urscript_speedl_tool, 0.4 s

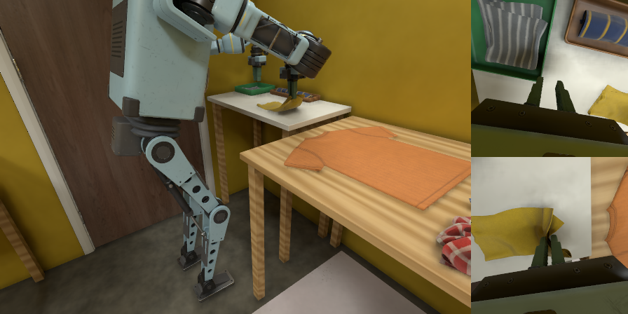R 234 251 1077, 4 100 -5, 53 -6 -85, 8. L 110 228 1453, 0 100 0, 53 0 -85, 26. Base. Camera 1127, -3 44 90, 100 6 0

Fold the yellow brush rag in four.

speedl(in_tool([0.004, -0.082, -0.052, -0.19, 0.08, 0.00]), a=5) # right
rq_move(241) # right
speedl(in_tool([0.000, 0.000, 0.000, 0.00, 0.00, 0.00]), a=5) # left
rq_move(196) # left
set_base([0.000, 0.000, 0.000])
